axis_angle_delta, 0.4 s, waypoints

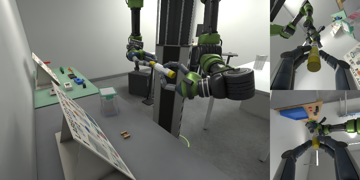R 447 72 326, 41 89 -19, -90 43 5, 10, tips 0 -14 144, 12 13 145, -12 14 145. L 480 145 311, -37 -91 21, 55 -39 -74, 16, tips 0 16 144, 12 -17 146, -12 -15 146. Base. Camera 989 316 457, -79 -48 -39, -51 86 -1

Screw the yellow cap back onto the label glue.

right position: -0.1 0.1 -0.2; rotation: 0.41 0.89 -0.18 47.6; gripper: 0.0; thumb: 0.0 1.2 -0.4; index: 0.0 -1.0 -0.4; middle: 0.0 -1.2 -0.5
left position: 0.1 0.0 0.1; rotation: -0.41 -0.89 0.18 14.3; gripper: 0.1; thumb: 0.0 -1.2 -0.4; index: 0.0 1.2 -0.4; middle: 0.0 1.0 -0.4
base: 0.0 0.0 0.0
